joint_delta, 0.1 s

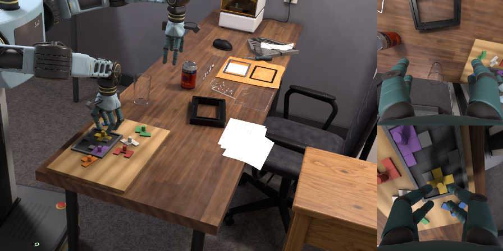R joints 103 19 -116 107 96 -66 -70, 397 -30 799, 1 0 -100, -89 45 -1, 27, tips 19 -21 131, 19 21 131, -19 20 131, -19 -21 131. L joints 105 39 -92 71 99 -101 123, 562 248 990, 0 0 -100, 0 -100 0, 112, tips 19 66 131, 19 -66 131, -19 -66 131, -19 66 131. Torso joints 605. Base. Camera 839 -1372 1659, -10 85 -51, 98 17 9

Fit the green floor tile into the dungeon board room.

R514492516478529481480501t500500500i500500500m500500500r500500500 B500500500
